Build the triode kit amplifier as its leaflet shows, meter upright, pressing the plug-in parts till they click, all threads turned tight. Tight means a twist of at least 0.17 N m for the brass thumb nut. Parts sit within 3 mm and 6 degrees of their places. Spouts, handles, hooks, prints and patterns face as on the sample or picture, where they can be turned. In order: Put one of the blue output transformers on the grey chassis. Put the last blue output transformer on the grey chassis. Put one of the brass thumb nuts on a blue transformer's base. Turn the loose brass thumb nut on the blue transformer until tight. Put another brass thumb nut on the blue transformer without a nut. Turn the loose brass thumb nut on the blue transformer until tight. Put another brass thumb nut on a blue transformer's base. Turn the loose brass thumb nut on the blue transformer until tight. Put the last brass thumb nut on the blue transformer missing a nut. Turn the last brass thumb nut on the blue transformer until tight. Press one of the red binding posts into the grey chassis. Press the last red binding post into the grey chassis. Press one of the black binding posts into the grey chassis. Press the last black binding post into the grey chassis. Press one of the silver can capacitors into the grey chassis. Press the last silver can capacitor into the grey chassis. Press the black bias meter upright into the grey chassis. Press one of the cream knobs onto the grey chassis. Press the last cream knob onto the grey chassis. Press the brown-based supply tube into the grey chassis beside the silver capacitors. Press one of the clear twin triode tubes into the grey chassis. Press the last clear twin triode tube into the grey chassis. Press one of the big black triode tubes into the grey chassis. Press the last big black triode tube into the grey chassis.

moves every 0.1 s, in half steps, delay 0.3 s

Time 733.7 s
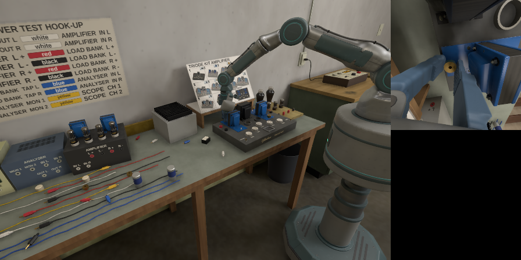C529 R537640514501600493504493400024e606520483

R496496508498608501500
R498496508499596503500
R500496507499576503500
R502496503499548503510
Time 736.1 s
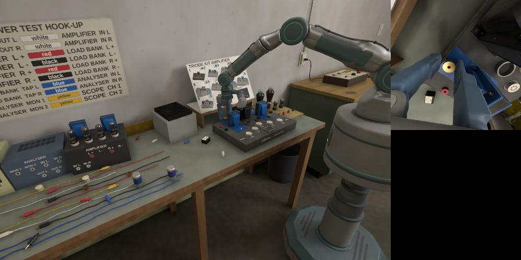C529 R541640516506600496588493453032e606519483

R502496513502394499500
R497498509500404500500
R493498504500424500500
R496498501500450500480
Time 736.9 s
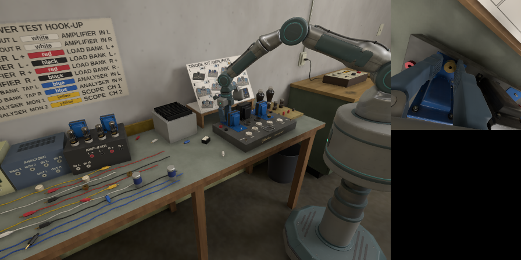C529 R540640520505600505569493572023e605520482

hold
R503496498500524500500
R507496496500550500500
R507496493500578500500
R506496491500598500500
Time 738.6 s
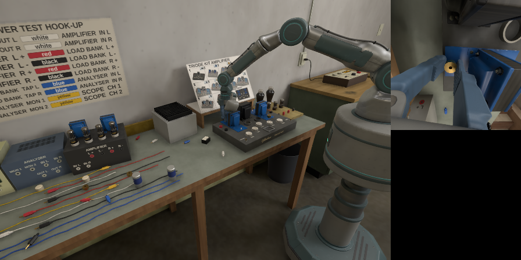C529 R538641514502600493524493403022e606520483

R494496506498608501500
R496496508499604503500
R497496507499586503500
R501496504499564503510
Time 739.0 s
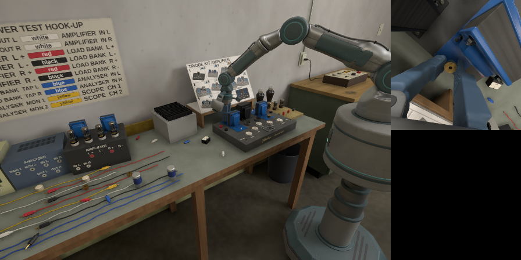C529 R536641515497600495447494415022e606519483

R501496502499536503500
hold
hold
R503496501498496501500
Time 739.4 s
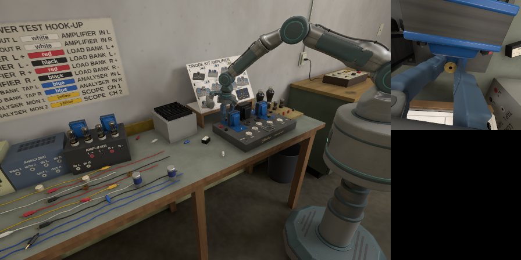C529 R535641516494600498407494464022e606518483

R502496496500476500500
R503496493500452500500
R505496489500424500500
R508498490500402500500
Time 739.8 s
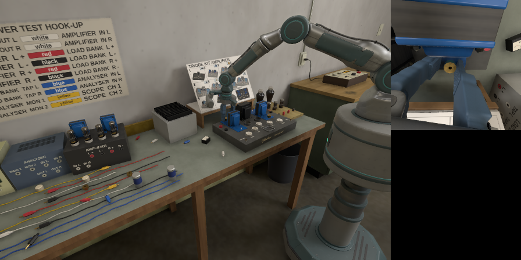C529 R534641516494600497406493466032e606518483

R513498491500394500500
R514498493500392500500
R517498496500392500500
R516498499502392499500
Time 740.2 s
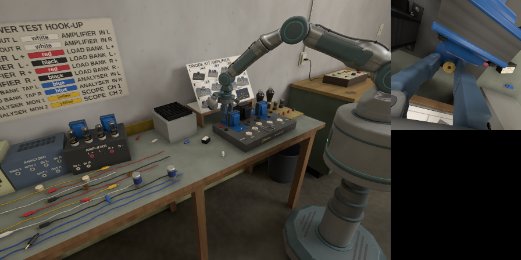C529 R535640515495600495434493425032e606519483

R517498501502394499500
R517496503500394500500
R514496507499392498500
R514496510502392499500
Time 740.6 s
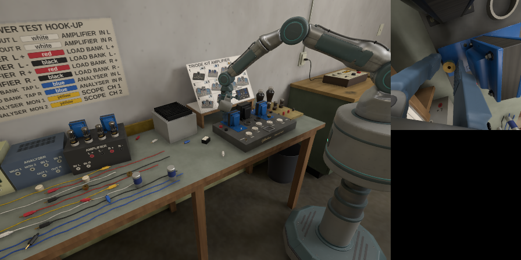C529 R538641514500600493508493401032e606519483

R511498509502394499500
R508496512502394499500
R506498513502392499500
R503498512500392500500
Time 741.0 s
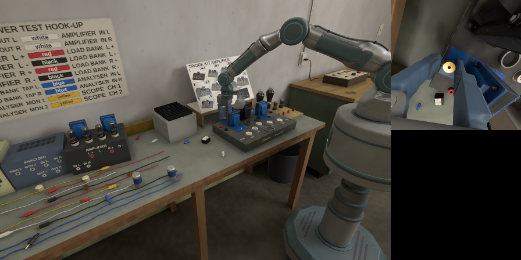C529 R540641515505600495577493437032e606520483

R501496512500392500500
R497496514502396499500
R496496508502414499500
R494498502500436500480
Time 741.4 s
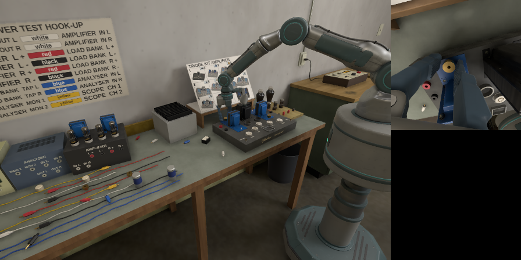C529 R541641518507600500599493511032e605520482

R497498499501466502500
R497498499501490502500
hold
hold
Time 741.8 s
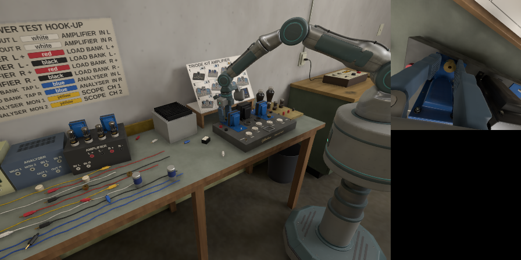C529 R540640520506600505570493571032e605519482

hold
R502498499500506500500
R502498496498524501500
R504498495499550503500
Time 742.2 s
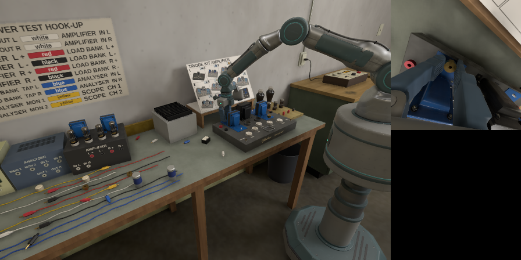C529 R540641520505600505569493572024e605520482

R504498492501578502500
R505498489500598500500
R502498489498608501500
R501498490498610501500
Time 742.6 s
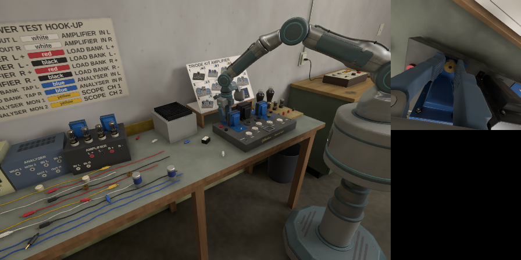C529 R540641519506600504580493559024e605520482

R498498489498610501500
R496498491499610503500
R494498492499610503500
R493498493499610503500
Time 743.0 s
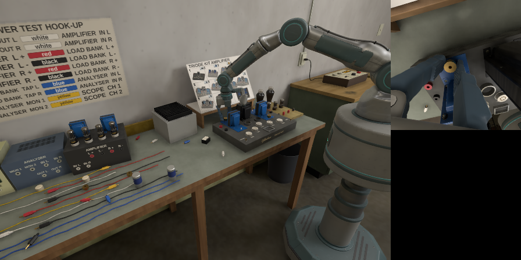C529 R541641517508600499599492489024e605521482

R492498496498610501500
R493498497498610501500
R493498500499610503500
R491498501499610503500
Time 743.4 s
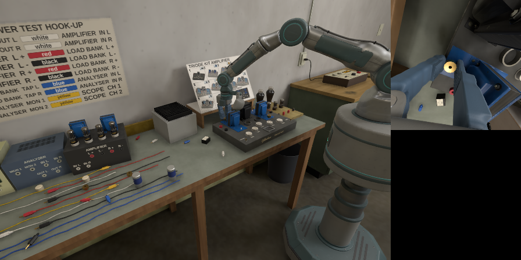C529 R539641515505600495561493421024e605520483

R492498503499610503500
R493498504498610501500
R496498508498608501500
R498498508499604503500
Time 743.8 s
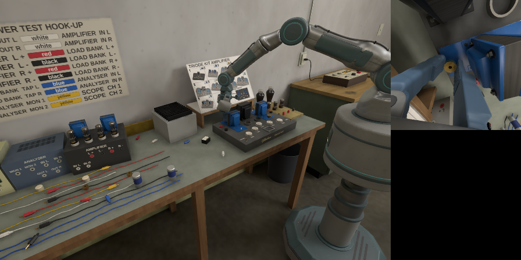C529 R537641514499600494486493401024e606520483

R500498507499588503500
R501498504499564503500
R504498502499536503500
hold
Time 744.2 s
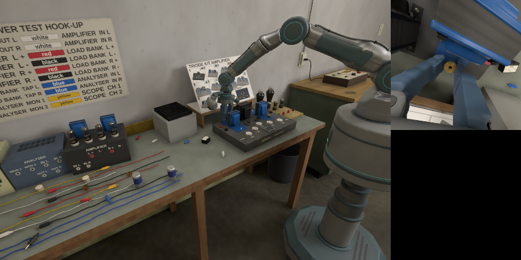C529 R535641516495600497419494441024e606519483

hold
hold
R503498498498500501510
R503498498498500501508
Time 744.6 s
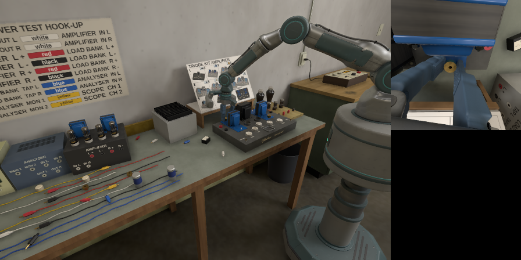C529 R534641517494600499405494469024e606518483

hold
R504498499499498503500
hold
hold
R505496497498486501500
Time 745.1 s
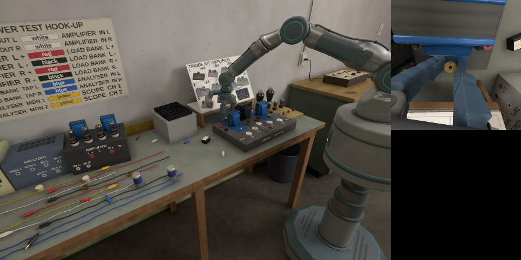C529 R534641517494600499405494469024e606519483

R503496493500464500500
R503496491500436500500
R506498491500412500500
R512498492500398500500
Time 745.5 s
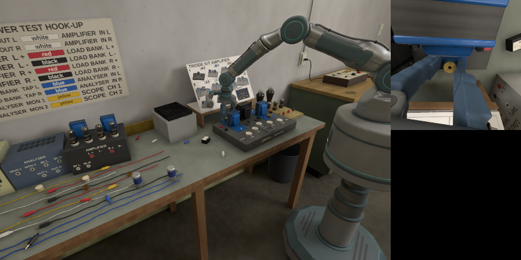C529 R534641516493600498406493466032e606518483

R514498493500392500500
R516496494500392500500
R517496496501392497500
R516498499501392497500
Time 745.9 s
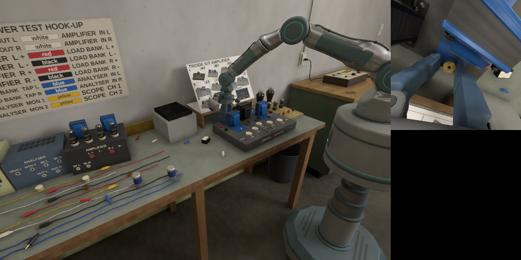C529 R536641514496600494450493414032e606519483

R516498502500392500500
R515498504500394500500
R514496507502394499500
R511496509502392499500
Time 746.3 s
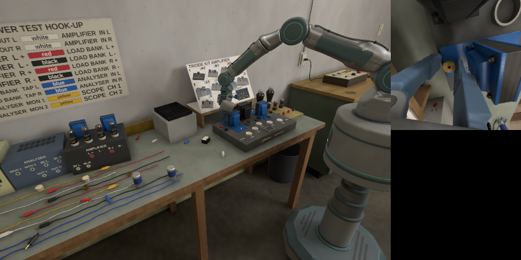C529 R538641514501600493518493402032e606520483

R509496511500392500500
R509498513500394500500
R504498514502394499500
R502496513502392499500
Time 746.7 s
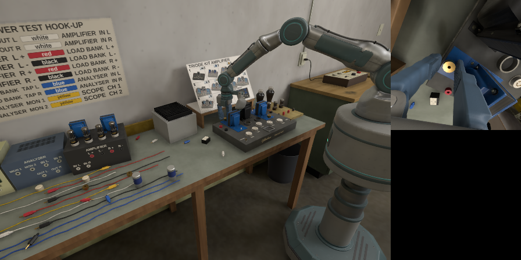C529 R540641515506600496583493445032e605520483

R499496513502392499500
R498496511500404500500
R495498503500424500500
R496498501501452502480
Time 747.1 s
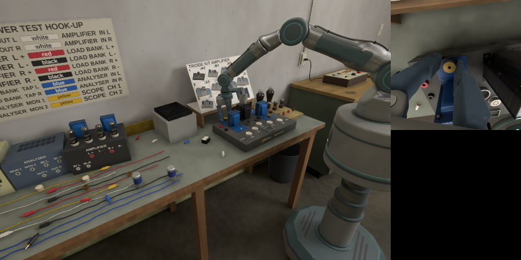C529 R541641518507600501597493521032e605520482

R497498499501478502500
R500496500
hold
hold
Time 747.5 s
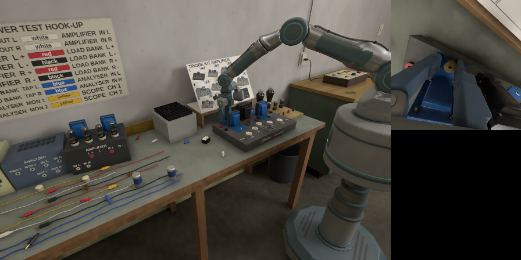C529 R540641520505600504570493571032e605520482

R502496499500502500500
R502496499500514500500
R503496498500536500500
R506496494500564500500
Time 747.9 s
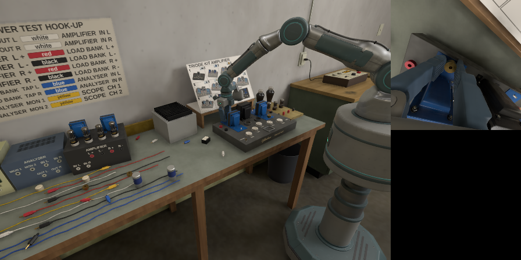C529 R540641520505600505569493572022e605520482

R506496491500588500500
R505496489500604500500
R502498489498608501500
R501498490498608501500
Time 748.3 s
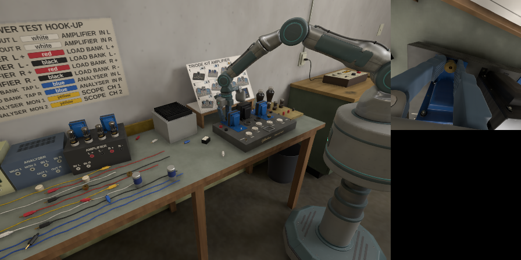C529 R540641519506600503589493545022e605520482

R498498489498608501500
R496496491500608500500
R494496492498608501500
R493498493498608501500
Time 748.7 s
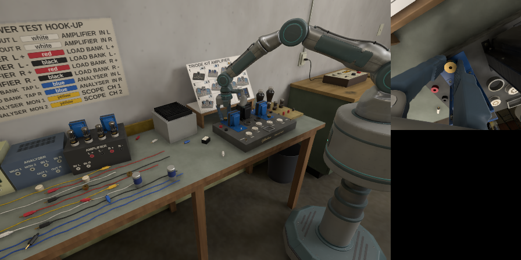C529 R540641516507600498595493469022e605521483

R492498496498608501500
R492496498498610501500
R492496498499608503500
R491496501499608503500
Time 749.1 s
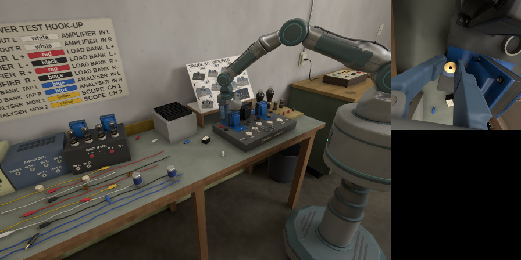C529 R539641515503600494543493410022e605521483

R492496503499608503500
R493496504499608503500
R494496506499606503500
R497496507499596503500
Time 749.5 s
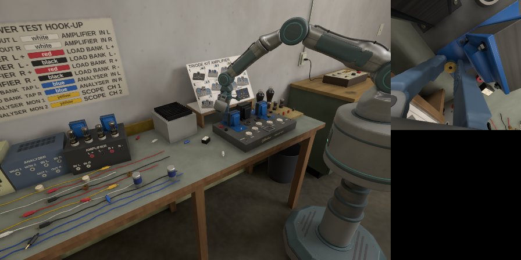C529 R536641515498600494465494407022e606520483

R499496506499576503500
R501496504499550503510
R501496502499522503500
hold
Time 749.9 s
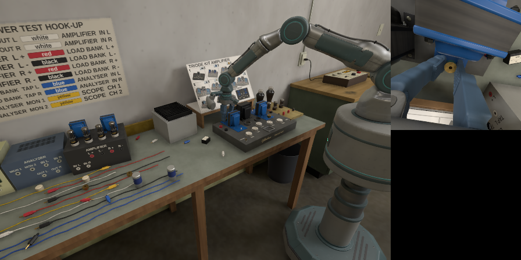C529 R535641516495600497411494455022e606519483

hold
R503496498500486500500
R501496494500464500500
R502498492500438500500
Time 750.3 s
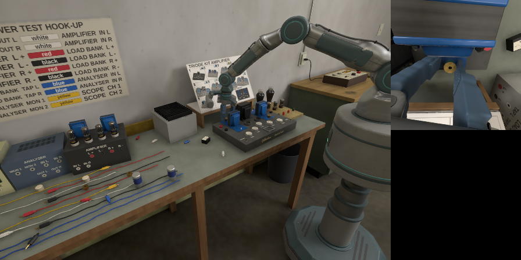C529 R534641516494600498405493469032e606518483

R508498490500412500500
R512498489500398500500
R513496491500394500500
R516498494500392500500
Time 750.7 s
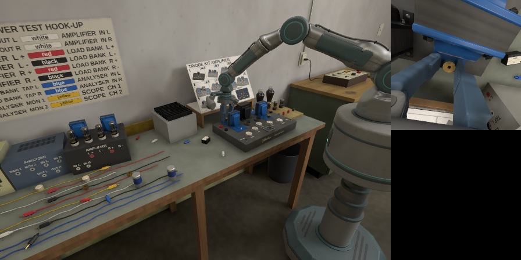C529 R534641515495600496421493439032e606519483

R517498496500392500500
R517498501500392500500
R517496503501392497500
R516498506502394499500
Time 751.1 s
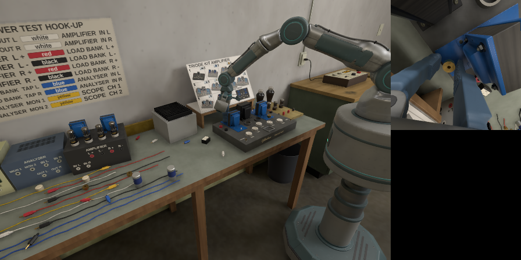C529 R537641514499600493488493401032e606519483

R512498507500394500500
R511496509500392500500
R511496512502392499500
R509496513502392499500
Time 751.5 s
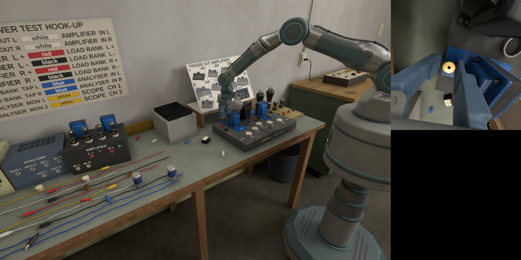C529 R540641515505600495570493429032e606520483

R503496512502394499500
R502496513502394499500
R499498513502392499500
R497498509500404500500
